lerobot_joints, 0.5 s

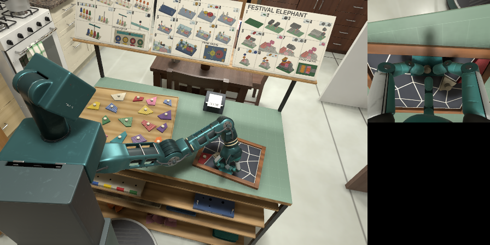R joints 63 60 52 -39 -98 -115, 288 -554 28, 0 0 -100, 74 67 0, 22, tips 0 -19 135, 16 9 135, -17 10 135. Torso joints 519. Base. Camera -359 -287 965, 70 -5 -71, 1 -100 8
{"j1.pos": 62.8, "j2.pos": 60.0, "j3.pos": 52.0, "j4.pos": -38.9, "j5.pos": -97.8, "j6.pos": -115.1, "grip.pos": 15, "thumb_x.pos": 0.0, "thumb_y.pos": -19.2, "thumb_z.pos": 134.7, "index_x.pos": 16.1, "index_y.pos": 9.3, "index_z.pos": 135.4, "middle_x.pos": -17.3, "middle_y.pos": 10.0, "middle_z.pos": 135.4, "t1.pos": 519.2, "forward.pos": 0.0, "left.pos": 0.0, "turn_left.pos": 0.0}

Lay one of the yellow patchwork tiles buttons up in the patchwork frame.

{"j1.pos": 52.5, "j2.pos": 54.7, "j3.pos": 71.9, "j4.pos": -41.7, "j5.pos": -109.6, "j6.pos": -123.5, "grip.pos": 19, "thumb_x.pos": 0.0, "thumb_y.pos": -22.3, "thumb_z.pos": 136.4, "index_x.pos": 19.0, "index_y.pos": 10.9, "index_z.pos": 135.9, "middle_x.pos": -19.9, "middle_y.pos": 11.3, "middle_z.pos": 136.5, "t1.pos": 519.3, "forward.pos": 0.0, "left.pos": 0.0, "turn_left.pos": 0.0}
